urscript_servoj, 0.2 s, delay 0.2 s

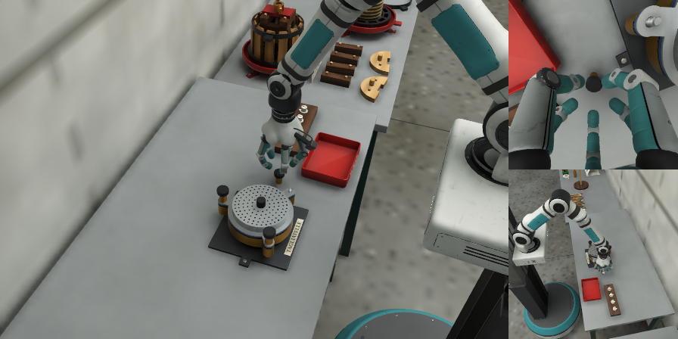R joints 10 43 110 0 27 -21, 545 -84 80, 0 0 -100, 98 20 0, 48, tips 0 -32 146, 30 -10 146, 19 26 147, -19 26 146, -30 -9 146. Torso joints 833. Base. Camera 230 870 1010, 27 -67 -69, -92 -39 2
servoj([0.1723, 0.7470, 1.9127, -0.0057, 0.4791, -0.3722])
rq_move(178)
set_thumb([0.000, -0.032, 0.146])
set_index([0.030, -0.010, 0.146])
set_middle([0.019, 0.026, 0.147])
set_ring([-0.019, 0.026, 0.146])
set_little([-0.030, -0.009, 0.146])
set_torso([0.833])
set_base([0.000, 0.000, 0.0000])

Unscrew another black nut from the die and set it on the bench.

servoj([0.1424, 0.6039, 1.9293, -0.0090, 0.6080, 0.4373])
set_index([0.031, -0.010, 0.146])
set_little([-0.031, -0.010, 0.146])
